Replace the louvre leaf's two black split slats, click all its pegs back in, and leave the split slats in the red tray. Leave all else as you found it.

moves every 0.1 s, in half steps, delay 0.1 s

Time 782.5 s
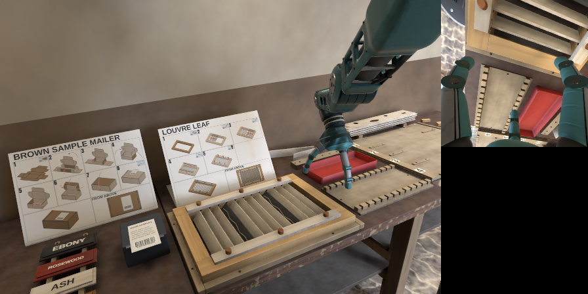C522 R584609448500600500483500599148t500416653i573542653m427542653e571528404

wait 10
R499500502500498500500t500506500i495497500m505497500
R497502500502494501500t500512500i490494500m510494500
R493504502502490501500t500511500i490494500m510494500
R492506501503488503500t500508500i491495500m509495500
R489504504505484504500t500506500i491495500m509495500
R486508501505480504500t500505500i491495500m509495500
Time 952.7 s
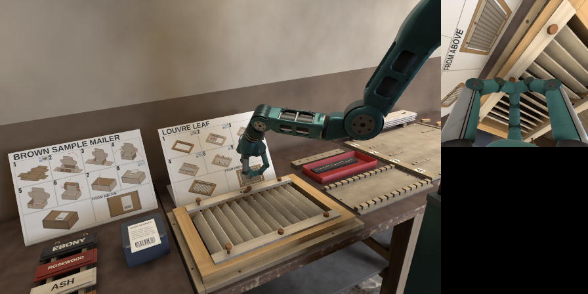C522 R516615460501600500551500414000t500493636i506503636m494503636e587554417

R455508479499482502500i496498498
R478506489499490502500t500501498m503498497
Ri497498497
hold
hold
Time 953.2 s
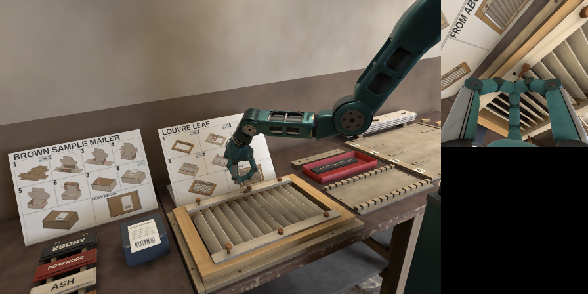C522 R507616456500600500561500421000t500491637i506503637m493504637e579551418

hold
Ri497498498
hold
Rm503498498
R500500500499502502500
R492498494494512508500t500498499i502501499m498501498
R480498486486524517500t500490500i510506500m490506500
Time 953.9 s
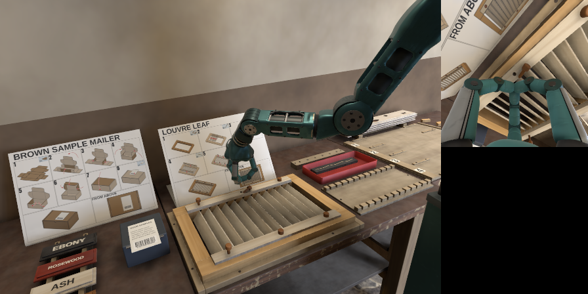C522 R507616456499600499560500420000t500491637i506504636m493504637e579551418

R464494478476542529500t500485502i515509500m485508500
R451490472465560542500t500488501
R440480476456572549500
R436472483452576551500m498501500
R436464496452578551500t500500499
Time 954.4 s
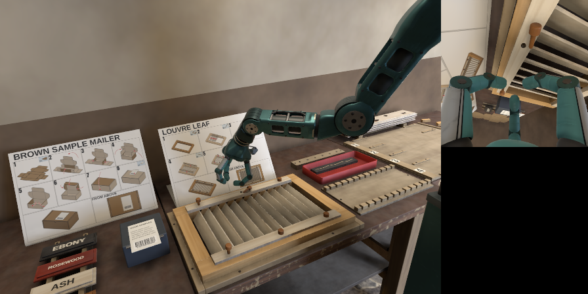C522 R495613450462590481518487403032t500476637i521512636m479512637e581552418

R441458505451578550500i499500500
R448454519451578550500
R455452533449580549500
R464452543448580547500m501500500
R476452550448580547500m501499500
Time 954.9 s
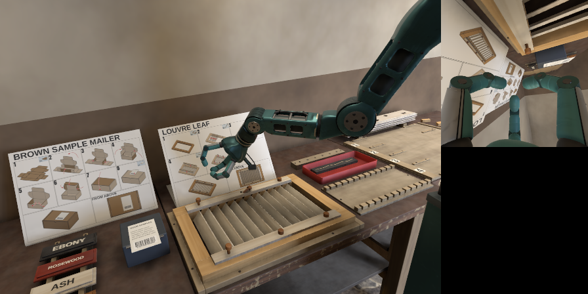C522 R480601454417555492469443424032t500476636i521512636m479512637e582552418

R488458558449580546500
R502464564447580545500
R512470567447580545500
R525478567446580543500
R534488565446580541500
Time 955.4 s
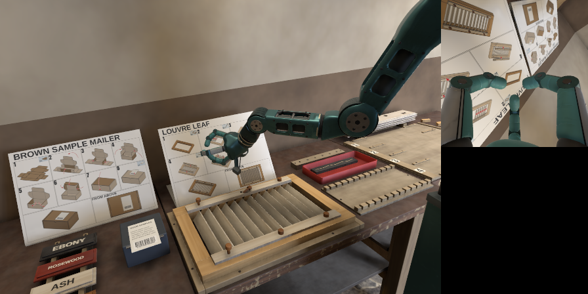C522 R479590471411525538468406487031t500476636i521512636m480512637e584553419

R545496561446580541500
R553508552446580541500
R559518544444580539500
R563526534442580538500
R566532524442580538500
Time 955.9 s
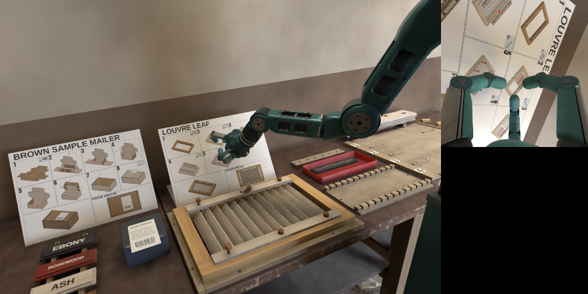C522 R492592486446529579514411543031t500476636i521512636m480512637e585553419

R566540511441582537500
R564544498439580535500
R557546482439580535500
R552550468439580535500
R544548456439580533500
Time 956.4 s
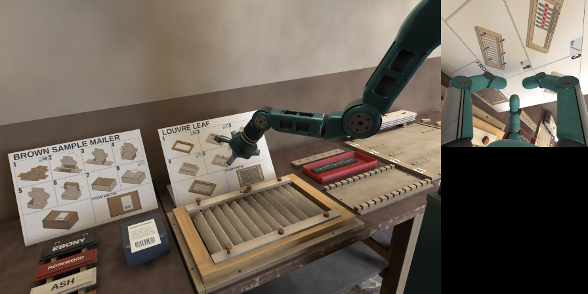C522 R510603486490563577573452548031t500476636i521512636m480512637e587554419

R536546447438578531500
R526540438438578531500
R516536430436578530500
R503526427437576529500
R495516431441568527500
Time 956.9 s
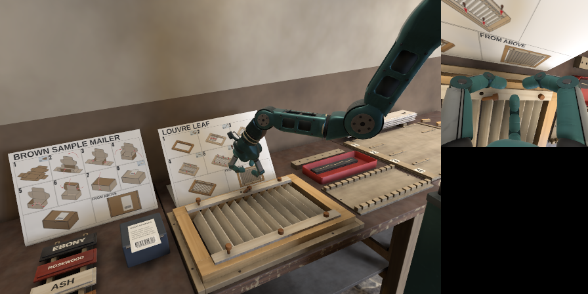C522 R517615469507595531600492500031t500476636i521512636m480512637e588554419

R491508445455552520500
R491502464469536513500
R494500482485518506500
hold
hold
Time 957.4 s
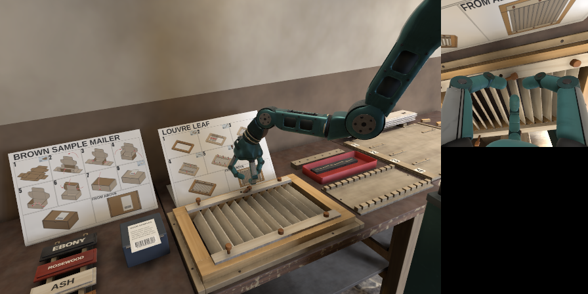C522 R515616458500600500594500466031t500476636i521512636m480512637e589555419

R502500501500500500500
hold
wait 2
R500510500
R500522500
R500536500
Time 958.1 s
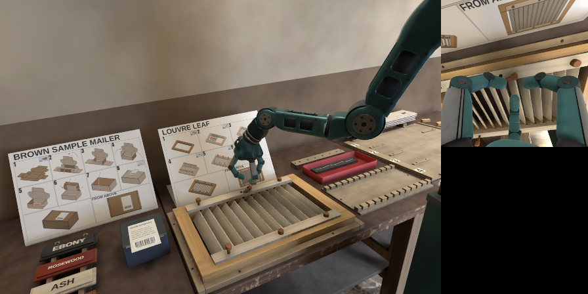C522 R515617458500600500594500466031t500476636i521512636m480512637e589555419

R500542500
R500538500
R500528500
R500520500
R503514500
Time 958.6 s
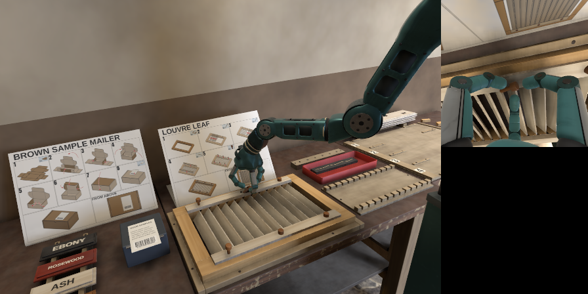C522 R515626458500600500594500466031t500476636i521512636m480512637e588554420

hold
hold
hold
R500502500t500501501
Ri500500501
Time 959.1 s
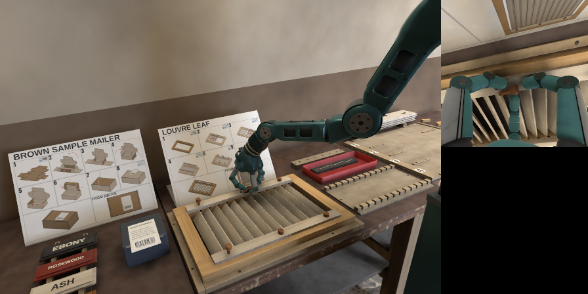C522 R515628458500600500594500466031t500476636i520512636m480512637e588554420

hold
Rt500505500i496497500m505497500
Rt500510500i491495500m510494500
Rt500501499i497499499m502499499
Rt500503498i494497497m505497496
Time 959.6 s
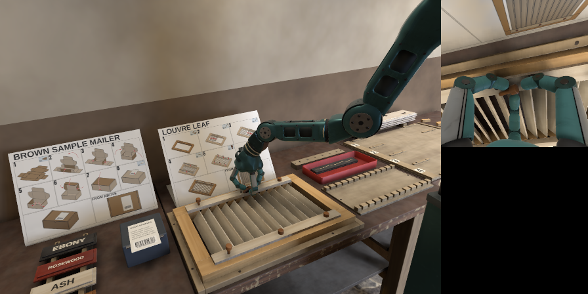C522 R515628458500600500594500466021t500482636i517510636m484509637e588554420

Rt500504497i493496495m508496494
Rt500504499i495497498m506497497
Rt500501500i498499500m504497498
Rt500502499i498499499m505497497
Ri497498498
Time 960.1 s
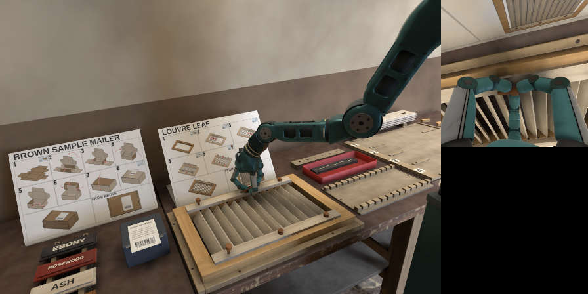C522 R516628458500600500594500466013t500485635i512507634m486508635e588554420

Rt500503499i496498497m507496496
Rt500503498i495497496m507496495
Rt500506496i492495494m511494492
Rt500507496i491495493m512493491
hold
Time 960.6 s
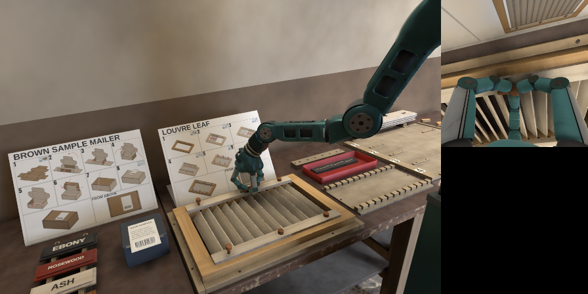C522 R516628458500600500594500466012t500486634i511506634m487508635e588554420

hold
R499496504
R499492504
R499488502
R500484500
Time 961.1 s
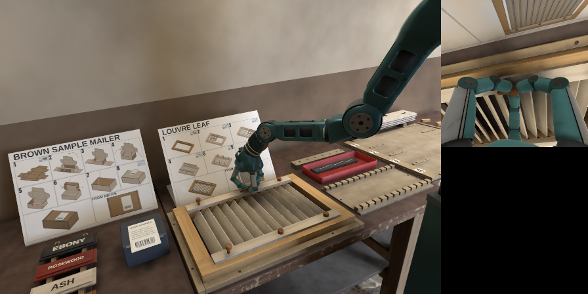C522 R515627458500600500594500466011t500486634i511506634m488507635e588554420

R501476498
R501468498
R500462500
R499460502
R500466500
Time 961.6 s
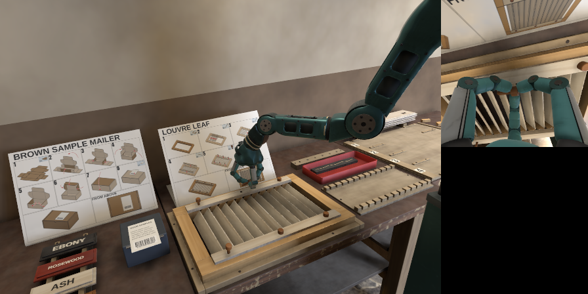C522 R516621458500600500594500466011t500486634i511506634m488507635e589555419

R500476500
hold
R500496500
hold
hold
